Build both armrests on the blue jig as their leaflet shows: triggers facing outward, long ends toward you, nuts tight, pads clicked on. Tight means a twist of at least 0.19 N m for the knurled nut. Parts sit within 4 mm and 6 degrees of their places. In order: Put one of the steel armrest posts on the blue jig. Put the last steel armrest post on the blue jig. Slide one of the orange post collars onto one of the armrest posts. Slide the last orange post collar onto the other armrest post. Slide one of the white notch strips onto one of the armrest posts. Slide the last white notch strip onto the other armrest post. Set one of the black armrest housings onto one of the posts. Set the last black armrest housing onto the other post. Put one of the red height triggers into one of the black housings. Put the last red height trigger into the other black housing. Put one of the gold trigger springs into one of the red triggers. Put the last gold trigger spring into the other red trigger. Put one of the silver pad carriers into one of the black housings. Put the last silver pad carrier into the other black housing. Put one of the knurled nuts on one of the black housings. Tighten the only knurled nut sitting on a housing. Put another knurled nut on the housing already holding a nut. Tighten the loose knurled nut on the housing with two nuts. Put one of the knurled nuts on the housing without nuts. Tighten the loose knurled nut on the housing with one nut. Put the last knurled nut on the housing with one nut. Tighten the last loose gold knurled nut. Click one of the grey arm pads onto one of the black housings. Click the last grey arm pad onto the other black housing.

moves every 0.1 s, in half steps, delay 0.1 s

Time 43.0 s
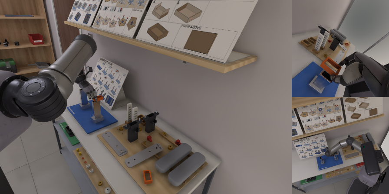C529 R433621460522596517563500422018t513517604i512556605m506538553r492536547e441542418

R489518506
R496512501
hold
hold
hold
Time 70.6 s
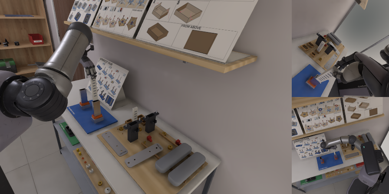C529 R434591464511599509563500422007t512527604i520546605m505547605r492536547e442529412

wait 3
R499498498
hold
hold
R501500497
R501500496498496501500
R503502495498494501500
hold
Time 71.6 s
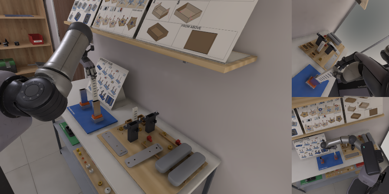C529 R435591463510599508564500423007t512527604i520546605m505547605r492536547e442529412

R499502496
R499504498
R497508499
R499510498
R499510498
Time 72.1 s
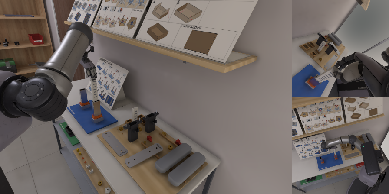C529 R435593463510599508565499424007t512527604i520546605m505547605r492536547e442530412

R499510498
R497498499
hold
hold
hold
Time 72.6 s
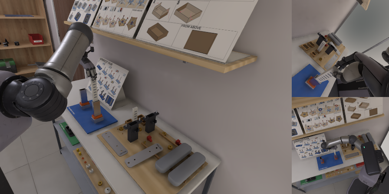C529 R435593463510599508565499424007t512527604i520546605m505547605r492536547e442530412

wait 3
R500502500
R500506500
R497510499
R497512499
R498498501
